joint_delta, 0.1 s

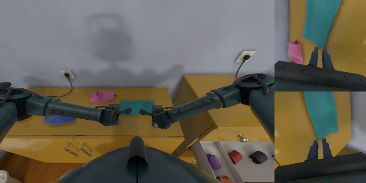R joints 85 30 -123 120 27 -73 26, 438 -108 295, 62 -1 -78, 78 -5 62, 14. L joints 76 37 -113 119 24 -73 14, 452 125 292, 62 1 -79, -79 -2 -62, 14. Torso joints 428. Base. Head 0 43. Camera 112 0 798, 73 0 -68, 0 -100 0

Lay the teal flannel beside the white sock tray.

R525518528521579501518500 L528522518526572498477500 B500500500 E500500
